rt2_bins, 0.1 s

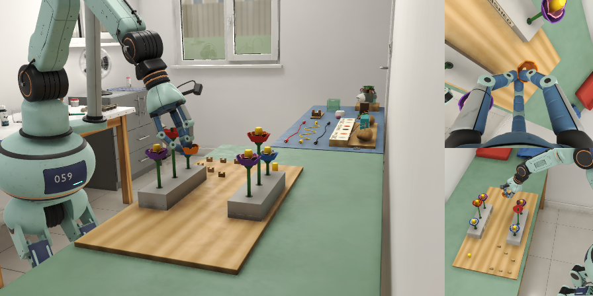R 598 31 175, 43 6 -90, 57 -79 22, 2, tips 0 -10 146, 8 4 146, -8 4 146. Base. Camera 1316 -598 406, -67 70 -25, 73 68 -3

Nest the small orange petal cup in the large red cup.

0 111 131 136 128 128 136 255 128 128 128 128 128 128 128 128 128 128 128 128
